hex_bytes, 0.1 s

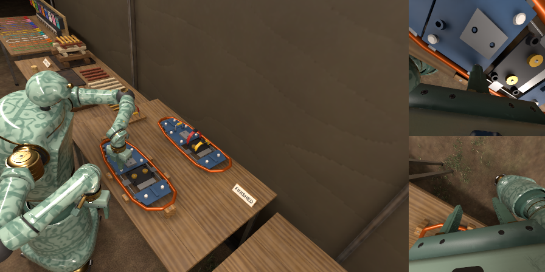R -300 877 560, 0 100 -1, -100 0 -1, 66. L -295 950 880, 0 100 0, 91 0 -41, 0. Base. Camera 1829, 8 62 78, 99 -12 0

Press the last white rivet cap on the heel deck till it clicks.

8008008008008008006698007FE818800800800FFF800800800
